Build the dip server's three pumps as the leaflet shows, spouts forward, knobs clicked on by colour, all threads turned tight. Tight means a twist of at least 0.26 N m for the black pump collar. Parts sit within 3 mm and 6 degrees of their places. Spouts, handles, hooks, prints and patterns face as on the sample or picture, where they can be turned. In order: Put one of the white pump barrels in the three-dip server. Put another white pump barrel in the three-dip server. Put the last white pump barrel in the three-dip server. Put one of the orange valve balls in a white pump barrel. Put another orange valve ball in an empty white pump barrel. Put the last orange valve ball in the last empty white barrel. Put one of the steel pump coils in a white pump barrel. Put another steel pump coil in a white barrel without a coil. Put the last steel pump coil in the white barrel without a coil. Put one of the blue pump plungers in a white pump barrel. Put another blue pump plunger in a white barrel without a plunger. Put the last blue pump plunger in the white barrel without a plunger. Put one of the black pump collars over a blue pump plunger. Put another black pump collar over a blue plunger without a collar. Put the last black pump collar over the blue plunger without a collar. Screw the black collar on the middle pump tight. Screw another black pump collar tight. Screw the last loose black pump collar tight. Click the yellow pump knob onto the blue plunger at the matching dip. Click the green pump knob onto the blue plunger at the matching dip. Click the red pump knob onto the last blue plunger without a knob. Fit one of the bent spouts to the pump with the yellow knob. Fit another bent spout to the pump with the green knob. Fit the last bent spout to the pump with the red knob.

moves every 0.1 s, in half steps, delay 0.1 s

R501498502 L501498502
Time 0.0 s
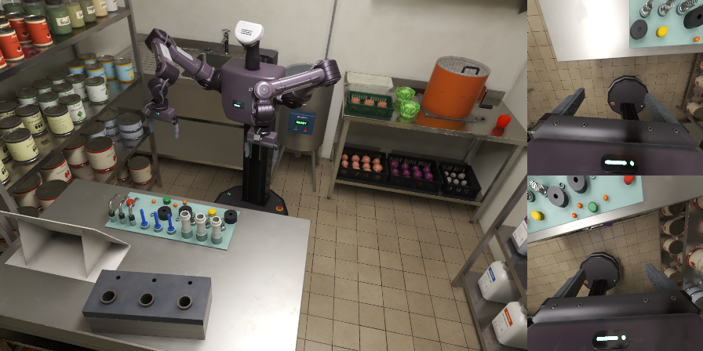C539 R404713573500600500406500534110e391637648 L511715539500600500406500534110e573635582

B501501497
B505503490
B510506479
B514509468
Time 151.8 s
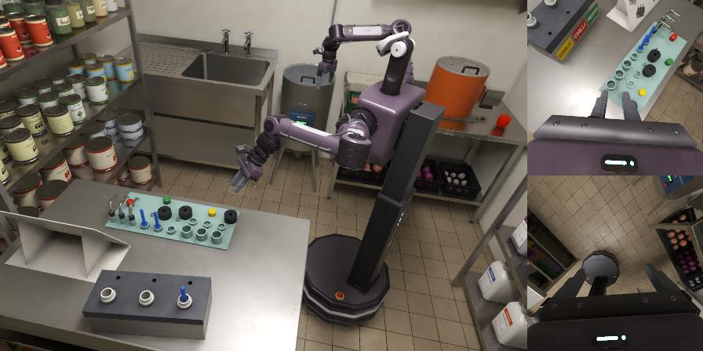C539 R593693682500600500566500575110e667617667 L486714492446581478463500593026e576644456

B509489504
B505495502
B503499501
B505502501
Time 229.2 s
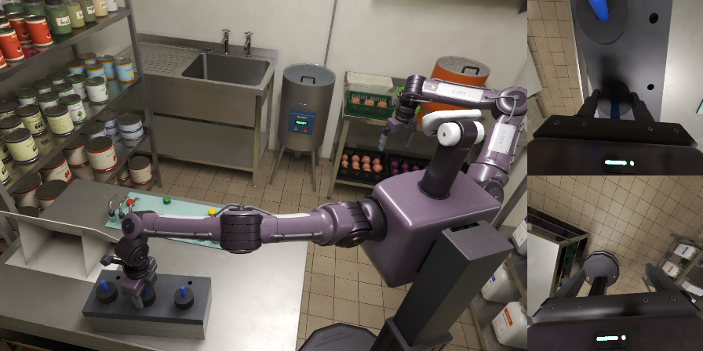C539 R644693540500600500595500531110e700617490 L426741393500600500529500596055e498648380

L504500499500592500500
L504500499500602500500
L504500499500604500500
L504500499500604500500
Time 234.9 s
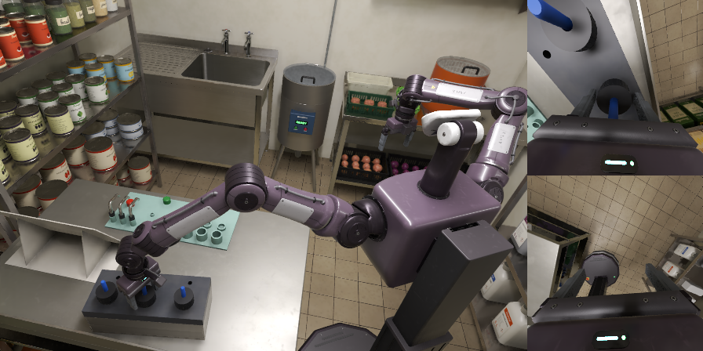C539 R644693540500600500595500531110e700617490 L426741393500600501451501413068e499633398

L503498497498396501500
L502496499500398500500
L502498499500398500500
L502498499500396500500
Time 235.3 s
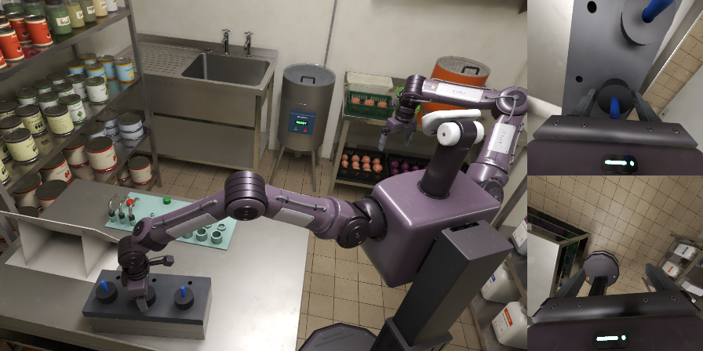C539 R644693540500600500595500531110e700617490 L426741393500600500528500404068e499634392

L503498497500396500500
L503496497500398500500
L503498497498398501500
L502498499498396501500
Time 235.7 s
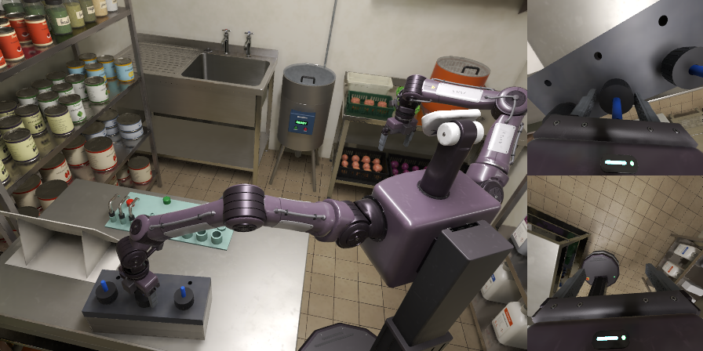C539 R644693540500600500595500531110e700617490 L426741393500600501588500452068e499638386

L504498499500396500500
L504498499500398500500
L504498499500398500500
L504498499500396500500e496522493
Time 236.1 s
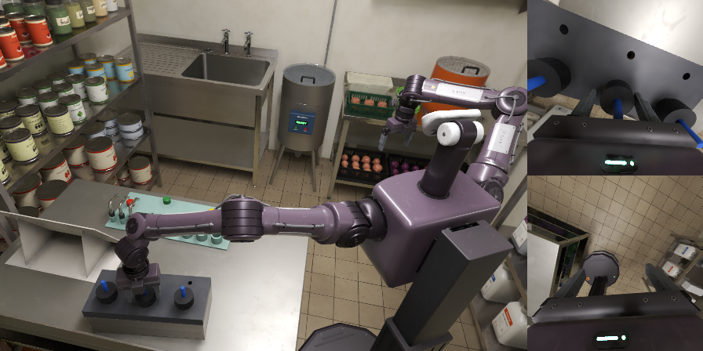C539 R644693540500600500595500531110e700617490 L426741393500600500596500529068e498643382

L504498499500396500500
L503498497500398500500
L506498498500398500500
L505498496500396500500
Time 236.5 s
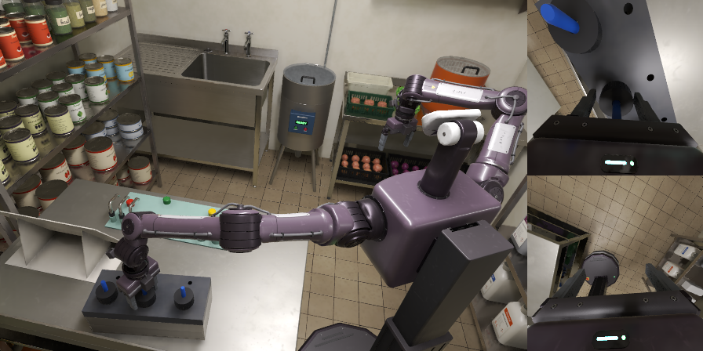C539 R644693540500600500595500531110e700617490 L426741393500600500546500589068e497649380

L504498499500396500500e497516499
L504498499500400500500
L506498498500414500500
L504498499501434502500
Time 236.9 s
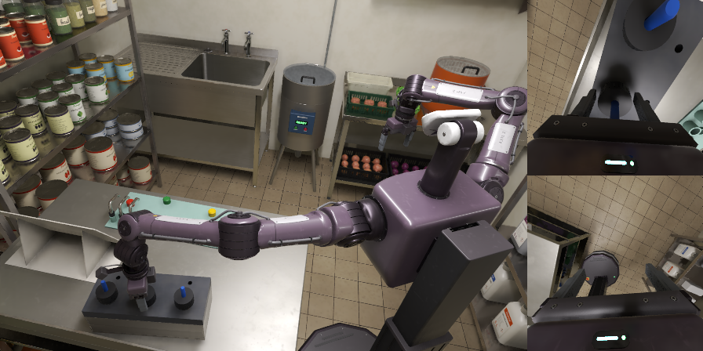C539 R644693540500600500595500531110e700617490 L426741393500600499470501595068e497652379

L503498497500464500500
L504498499500488500500
hold
L504498499500502500483
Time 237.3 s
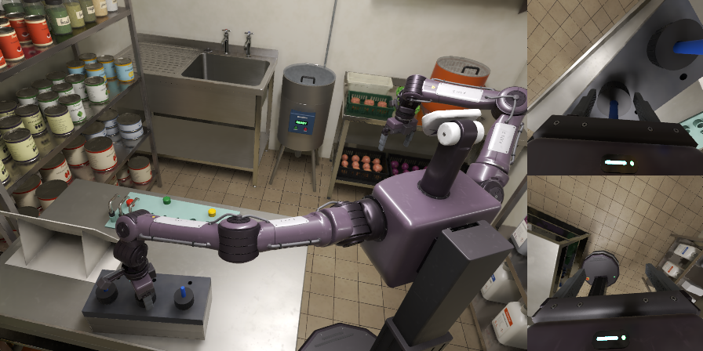C539 R644693540500600500595500531110e700617490 L426741393500600500441501581068e497654379

hold
L506498498
hold
L504498499501500502500
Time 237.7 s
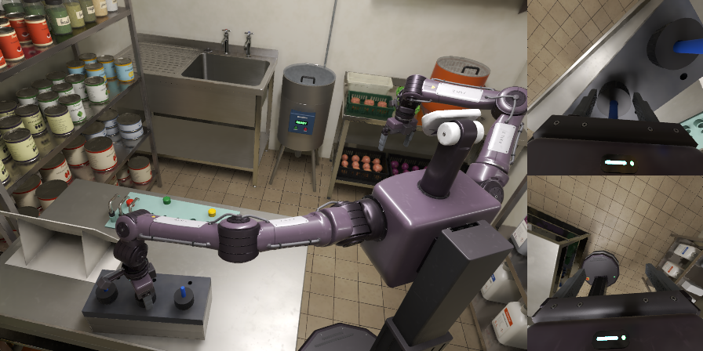C539 R644693540500600500595500531110e700617490 L426741393501600499442501582059e497654379

hold
hold
L502498499503500501494
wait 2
L502498499503526501500
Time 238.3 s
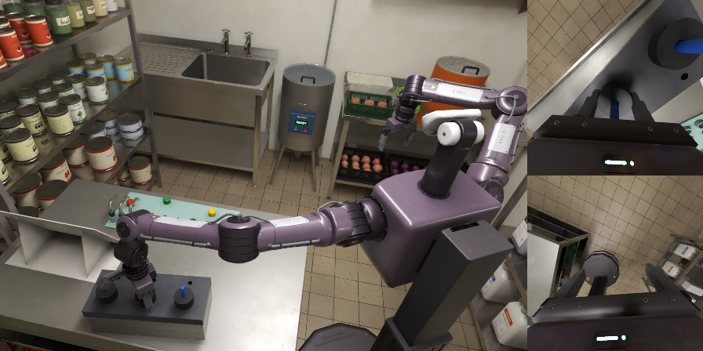C539 R644693540500600500595500531110e700617490 L426741393501600499442501581055e497654378

L502498499503558501500
L502498499503582501500
L502498499503598501500e501478510
L504498499502606499500
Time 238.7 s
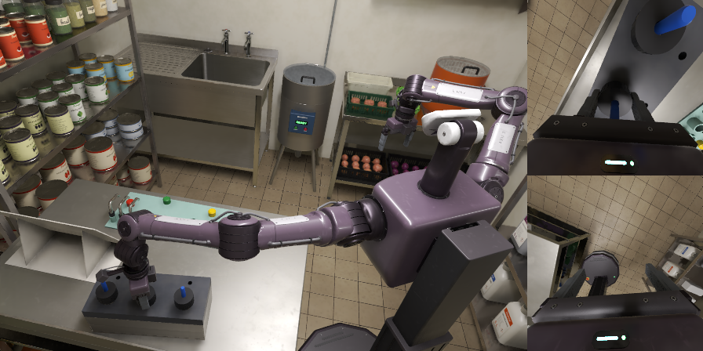C539 R644693540500600500595500531110e700617490 L426741393500600499477501597055e497652379

L504498499502608499500
L503498497502608499500
L503498495502608499500
L503498495502606499500
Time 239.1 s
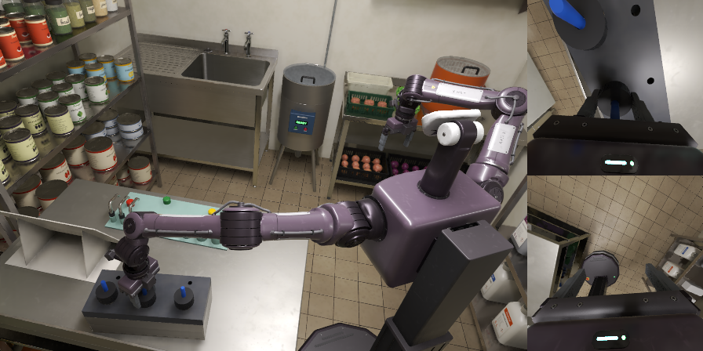C539 R644693540500600500595500531110e700617489 L426742394500600499555501583055e498646381

L502498493502606499500
L500498494500608500500
L500498494500608500500
L499498492500608500500e502474531
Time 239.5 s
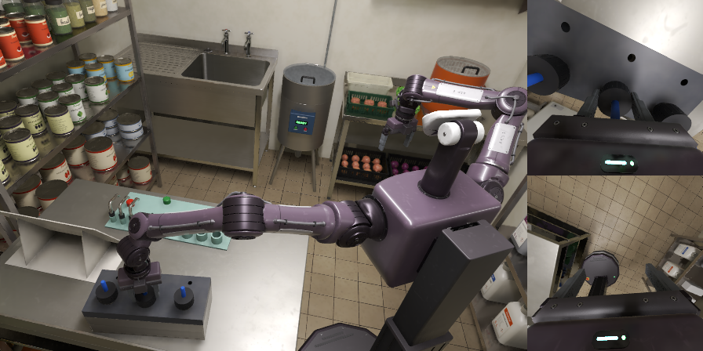C539 R644693540500600500595500531110e700617489 L426742394499600500600501506055e499640385

L498498492500606500500
L498498492498606501500
L496498493498608501500
L496498493498608501500
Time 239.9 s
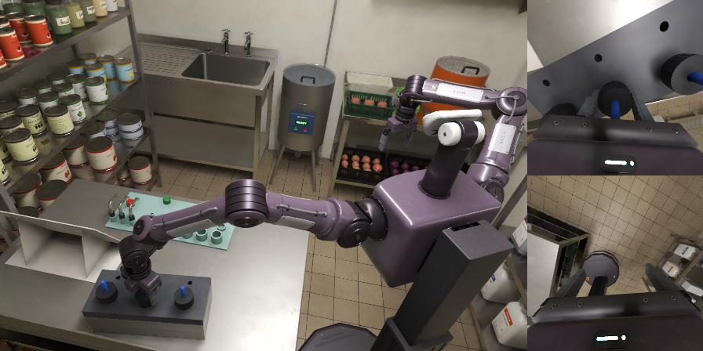C539 R644693540500600500595500531110e700617490 L427742394500600501579501439055e499636389

L494498494498608501500
L494498494498606501500
L492498494499606503500
L492498496499608503500
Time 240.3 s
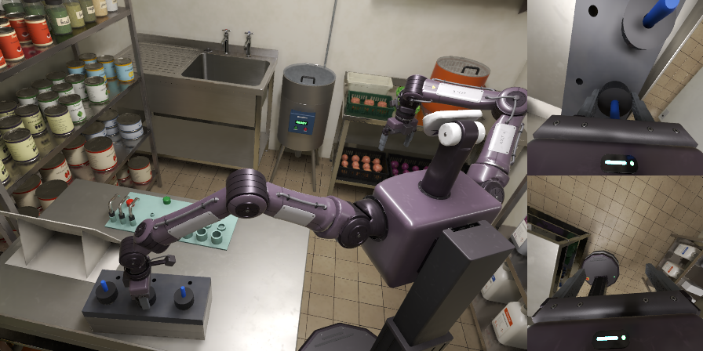C539 R644693540500600500595500531110e700617490 L427742393501600501509501400055e499633395

L492498496501608502500
L493498498501608502500
L493498498501608502500
L494498500501608502500
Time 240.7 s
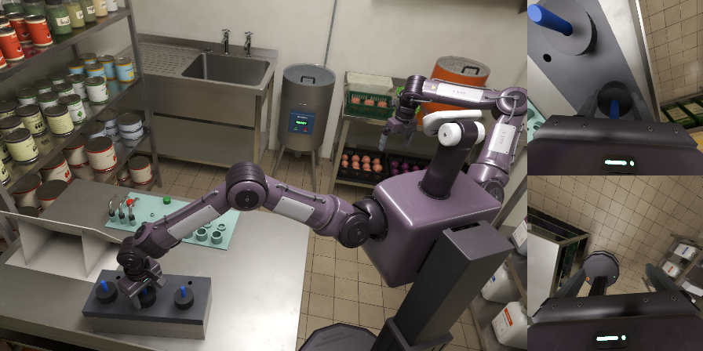C539 R644693540500600500595500531110e700617490 L427742393501600500426501433055e498634403

L494498502501608502500
L494498502501608502500
L496498501503608501500
L499498503503608501500
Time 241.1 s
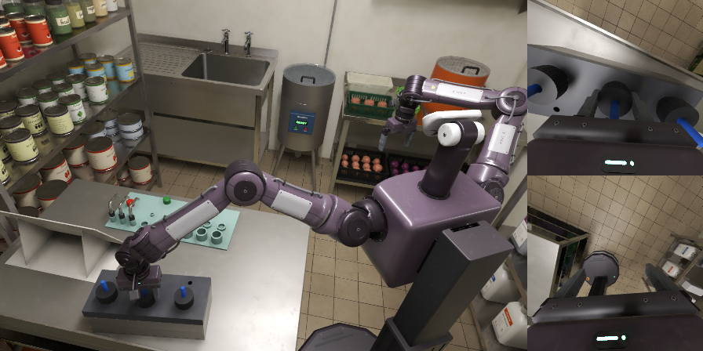C539 R644693540500600500595500531110e700617490 L426742392501600499400501498055e497635407

L499498503502608499500
L501498502502608499500
L501498502502608499500
L503498501502608499500
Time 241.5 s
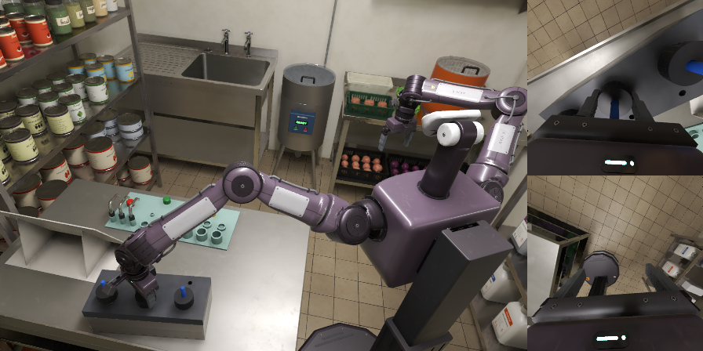C539 R644693540500600500595500531110e700617490 L426742393500600499431501572055e496640412

L503498501502604499500
L502498499500588500500
L504498499500568500514
L504498499502538499500
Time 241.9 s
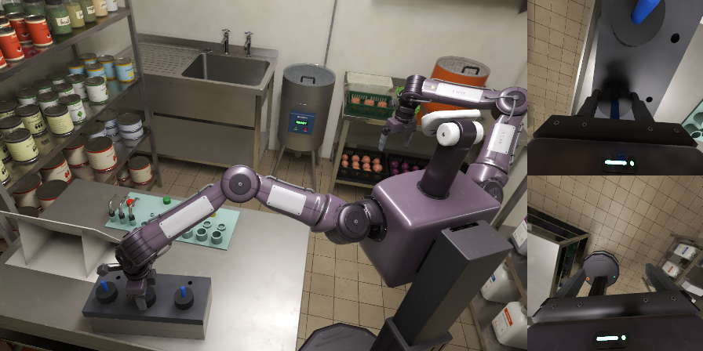C539 R644693540500600500595500531110e700617489 L426742393500600499500501600055e495645416

hold
hold
hold
L501498497500500500500
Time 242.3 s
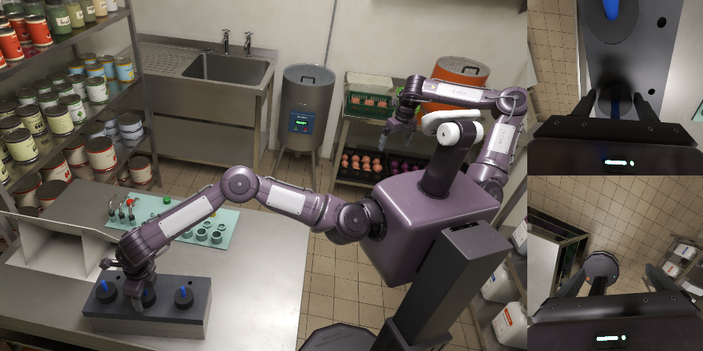C539 R644693540500600500595500531110e700617489 L426742393500600500517500599069e494646416

L502498499
hold
hold
hold
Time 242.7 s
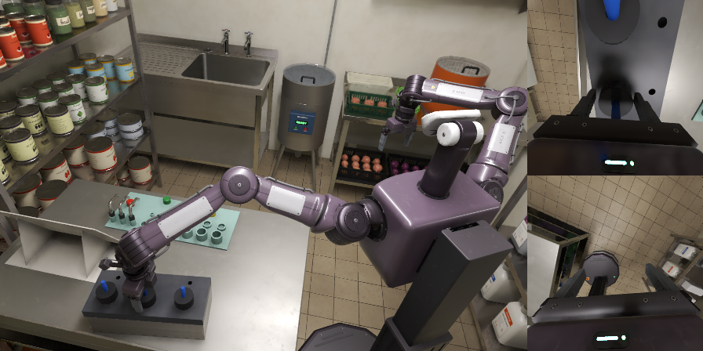C539 R644693540500600500595500531110e700617490 L426742393500600500517500599069e494646416

L504496499500472500500
L504496499500442500500
L504498501500418500500
L504498501500402500500
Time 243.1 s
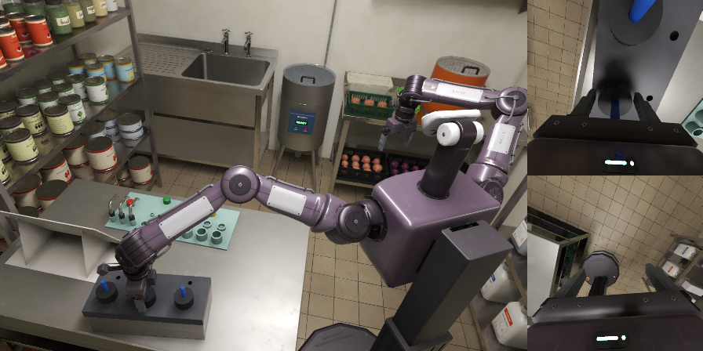C539 R644693540500600500595500531110e700617489 L426742393500600500487500599069e495645415

L504496499501394502500
L504498499501392502500
L504498499500394500500
L502498499500394500500
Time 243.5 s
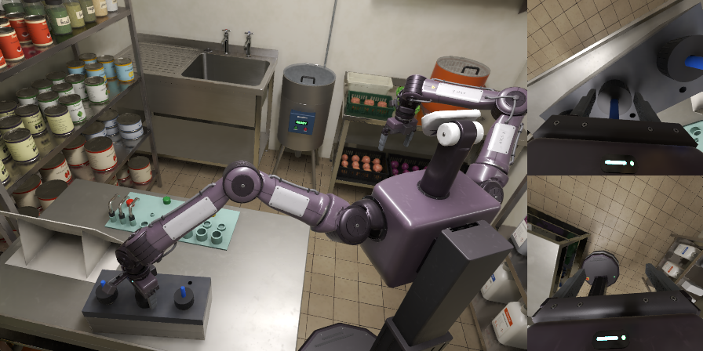C539 R644693540500600500595500531110e700617489 L426742393500600500414500551069e497638410

L502498499500392500500
L503498497500392500500
L501496497500394500500
L504496499500394500500
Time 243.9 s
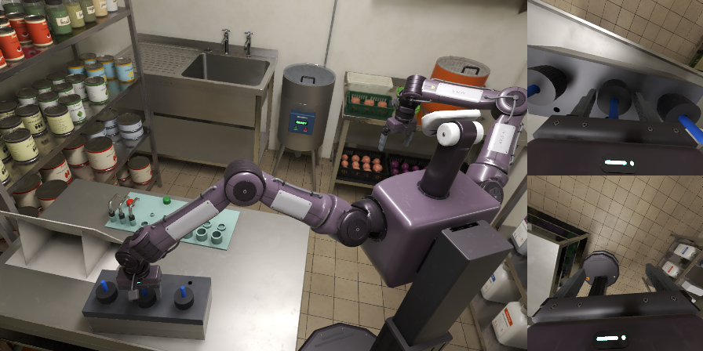C539 R644693540500600500595500531110e700617489 L426742393500600500402500481069e498635406

L504498499498394501500
L502498499498394501500
L501498497500392500500
L502498499500394500500
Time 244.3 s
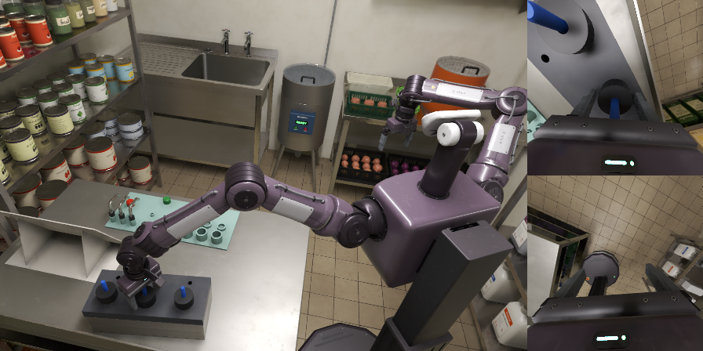C539 R644693540500600500595500531110e700617490 L426742393500600500447500415069e499633400

L503498497500394500500
L503496497500392500500
L502496499498394501500
L502498499498394501500
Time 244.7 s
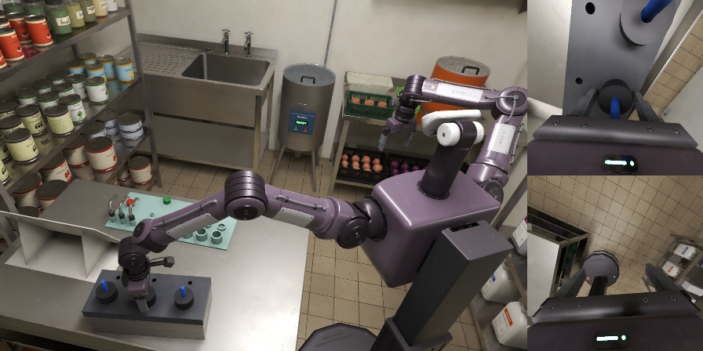C539 R644693540500600500595500531110e700617490 L426742393500600501526501403069e499634393

L502498499500392500500
L504498499500394500500
L503498497498394501500
L503498497500394500500
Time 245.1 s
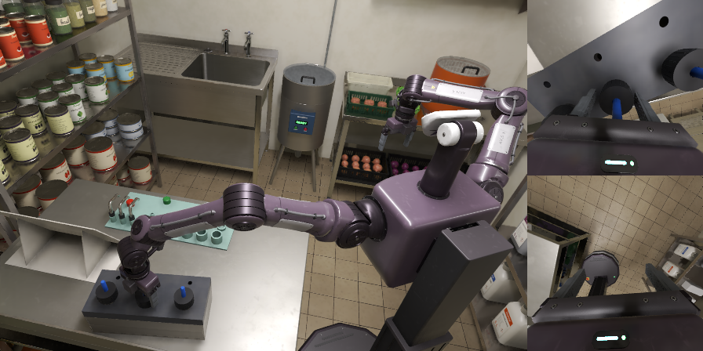C539 R644693540500600500595500531110e700617490 L426742393500600500593500462069e499638386

L504498499500394500500
L504498499500392500500
L503498497500392500500
L503498497500394500500e495524491
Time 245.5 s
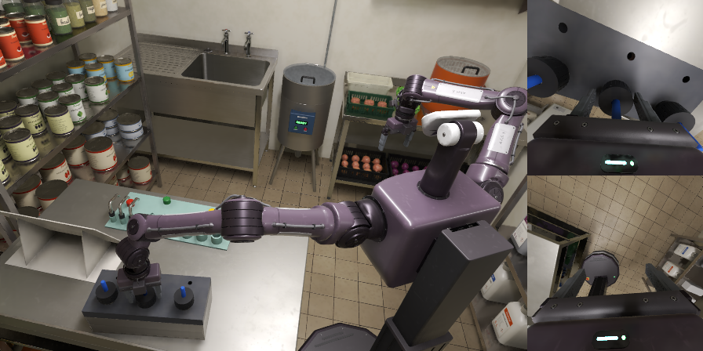C539 R644693540500600500595500531110e700617490 L426742393500600500594500533069e498643383

L504498499500394500500
L504498499500392500500
L504498499500392500500
L504498499500394500500
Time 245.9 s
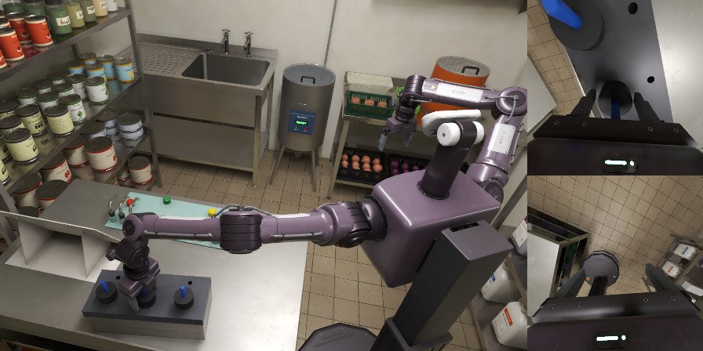C539 R644693540500600500595500531110e700617490 L426742393500600500540500592069e498648380

L506498498500394500500
L506498498500396500500
L504498499500410500500
L504498499500432500500
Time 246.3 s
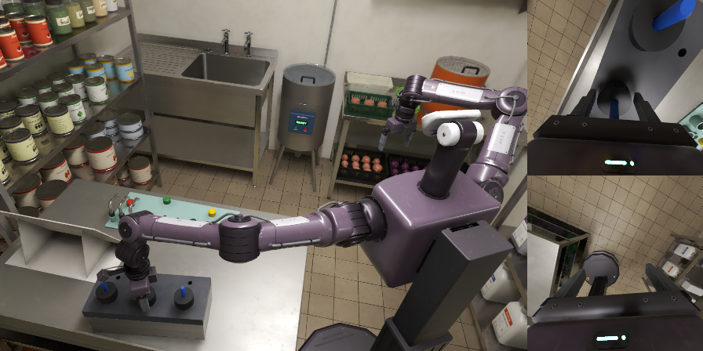C539 R644693540500600500595500531110e700617490 L426742393500600500463500593069e497653378

L503498497500462500500
hold
hold
L504498499500502500482
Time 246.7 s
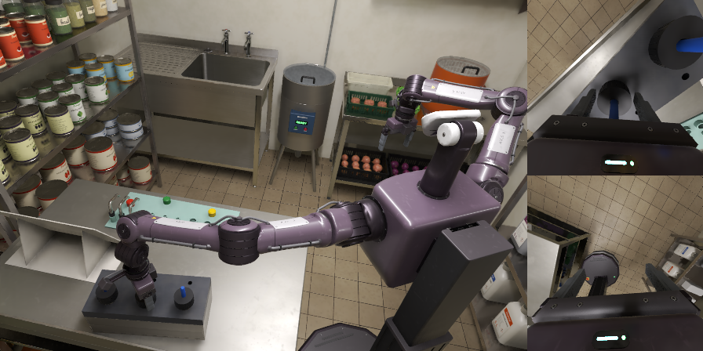C539 R644693540500600500595500531110e700617490 L426742393500600500442501581069e497655378

hold
hold
L504496499501500502500
hold
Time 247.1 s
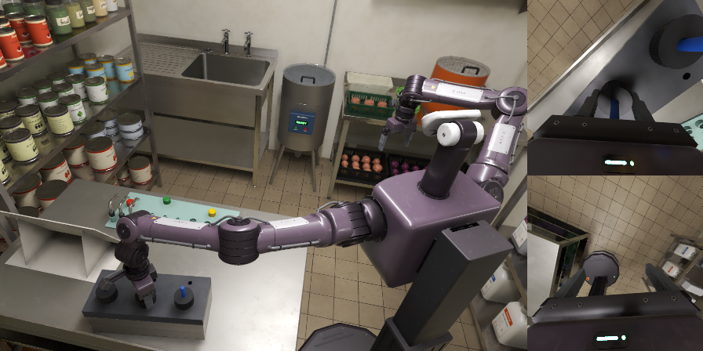C539 R644693540500600500595500531110e700617490 L426742393501600499442501581055e497655378

hold
L502496499501500502494
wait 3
L503496501503526501500
L503496501503554501500
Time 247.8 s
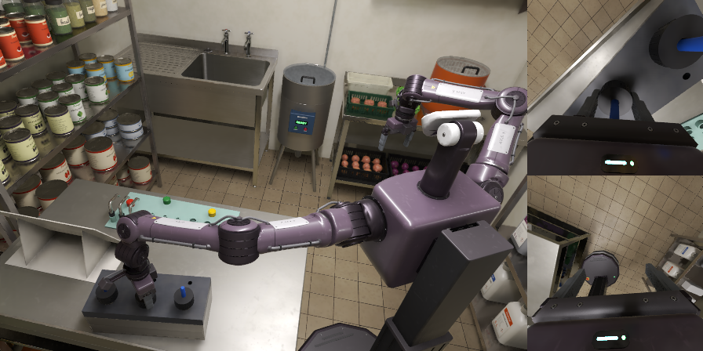C539 R644693540500600500595500531110e700617490 L426742393501600499442501581055e497655378

L502496499503578501500
L502496499503594501500
L502496499503600501500e501480508
L502496499502602499500
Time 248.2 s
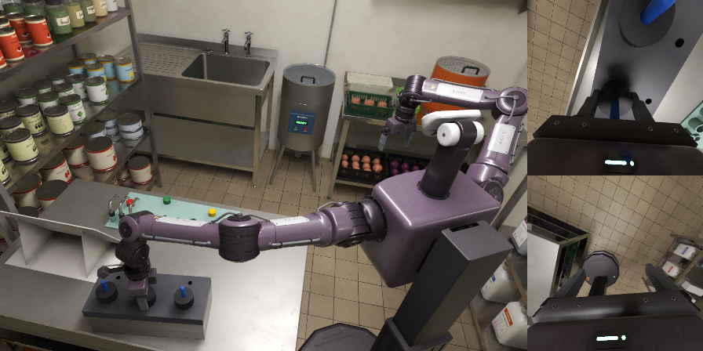C539 R644693540500600500595500531110e700617490 L426742393500600499494501600055e497652378

L502496499502602499500
L502496499502600499500
L502496499502600499500
L502496499502602499500e503472516
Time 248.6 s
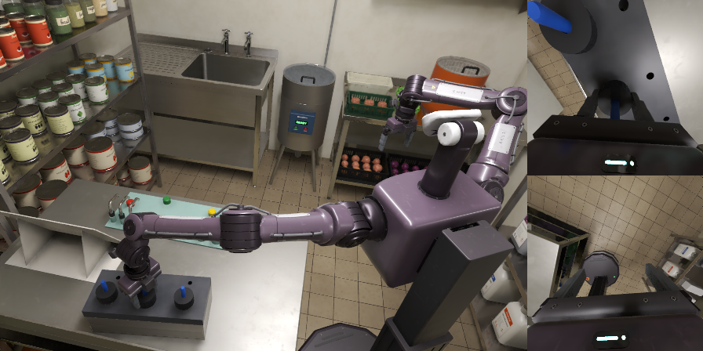C539 R644693540500600500595500531110e700617490 L426742393500600499565501576055e497647380

L501496497502602499500
L501496497502602499500
L501496497502602499500
L501496497502600499500
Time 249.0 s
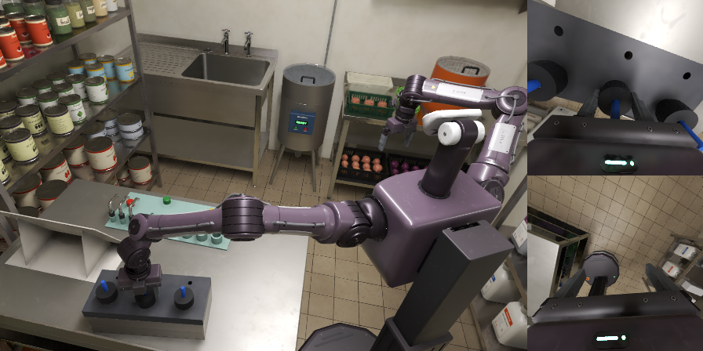C539 R644693540500600500595500531110e700617490 L426743393499600500600501508055e498641383

L501496497499600498500
L501496497499602498500
L499496498500602500500
L499496498500602500500
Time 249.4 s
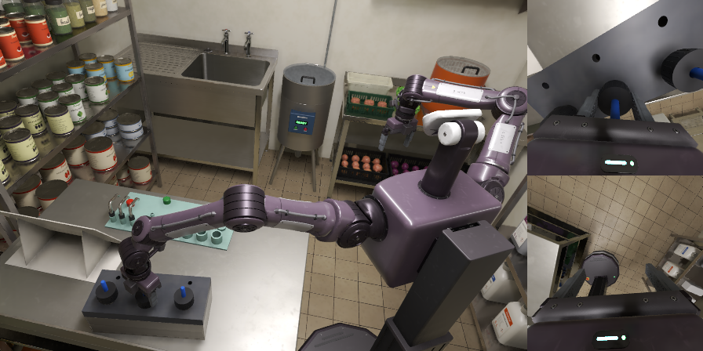C539 R644693540500600500595500531110e700617490 L427743393500600501577501436055e499637387

L499496498498602501500
L499498498498602501500
L499498498498600501500
L499498498498598501500
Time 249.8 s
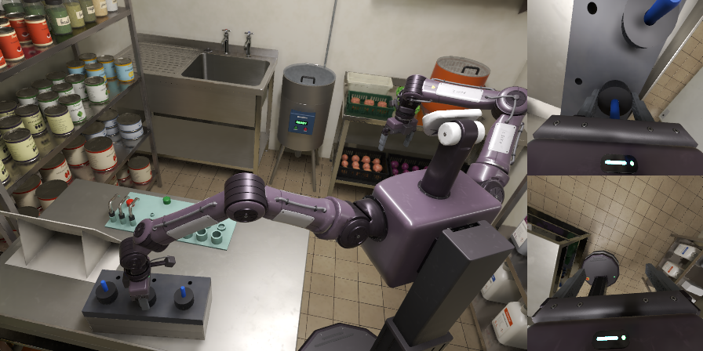C539 R644693540500600500595500531110e700617490 L427743393500600501509501400055e499634393

L499498498500582500500
L500498500500564500500
L498498501499556503500e498502526
L498498501501550502500
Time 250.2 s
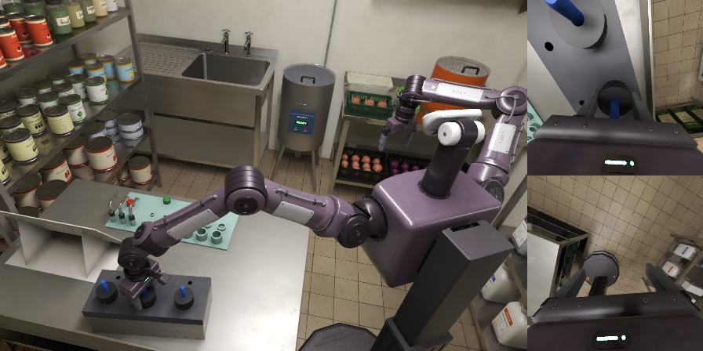C539 R644693540500600500595500531110e700617490 L427743393501600500449501414055e499633397

L500498500501530502500
hold
hold
hold
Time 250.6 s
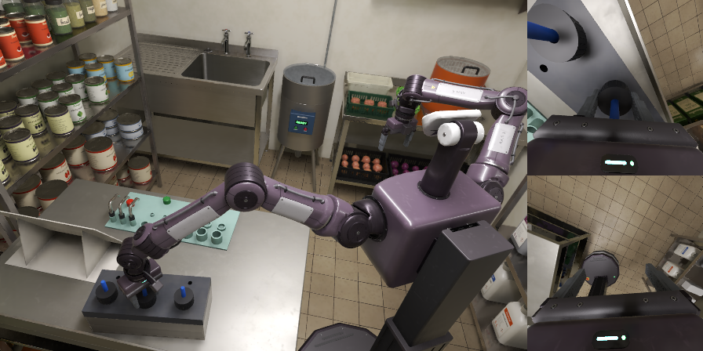C539 R644693540500600500595500531110e700617490 L427743393501600500430501429055e499633400

L500496500501512502500
L500496500501520502500
L500496500501514502500
hold
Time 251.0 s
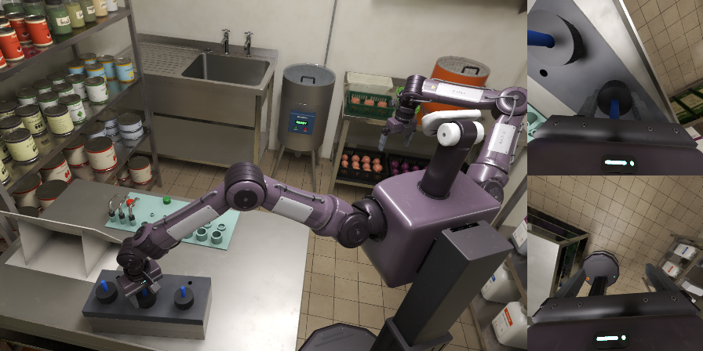C539 R644693540500600500595500531110e700617490 L427743393501600500424501435055e499633401

hold
L501496502501518502500
L501496502501536502500
L501498502501542502500
